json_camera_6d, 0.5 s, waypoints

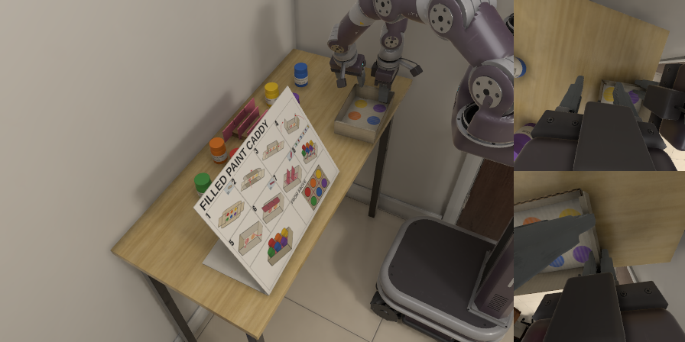R 406 -239 1405, 11 65 75, 46 -71 54, 11. L 304 -292 1407, 32 33 89, 87 26 -41, 57. Base. Camera 969, -10 -65 -75
{"right": {"position": [0.406, -0.239, 1.405], "rotation": [-0.882, -0.284, 0.376, 0.457, -0.708, 0.538], "gripper": 0.011}, "left": {"position": [0.304, -0.292, 1.407], "rotation": [0.368, -0.907, 0.205, 0.873, 0.260, -0.413], "gripper": 0.057}, "base": [0.000, 0.000, 0.000]}

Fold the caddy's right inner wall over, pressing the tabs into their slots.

{"right": {"position": [0.407, -0.236, 1.408], "rotation": [-0.882, -0.284, 0.377, 0.458, -0.708, 0.537], "gripper": 0.009}, "left": {"position": [0.305, -0.282, 1.418], "rotation": [0.362, -0.909, 0.207, 0.876, 0.255, -0.409], "gripper": 0.057}, "base": [0.000, 0.000, 0.000]}
